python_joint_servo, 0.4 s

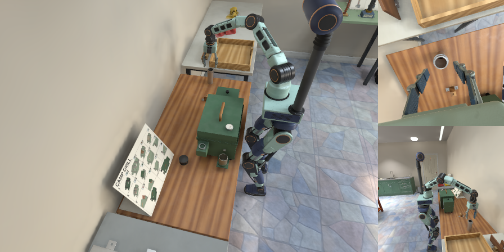R joints 55 58 32 69 -30 62 -112, 521 -382 179, -1 0 -100, -100 -1 1, 76. Torso joints 397. Base. Camera 216 1275 1304, 20 -65 -74, -97 -25 -5
arm.servo_j([0.954, 1.008, 0.551, 1.197, -0.531, 1.086, -1.947])
arm.gripper.move(0.076)
torso.move(0.397)
base.move(0.000, 0.000, 0.000)

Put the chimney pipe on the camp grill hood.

arm.servo_j([0.965, 1.038, 0.555, 1.193, -0.560, 1.056, -1.935])
torso.move(0.396)
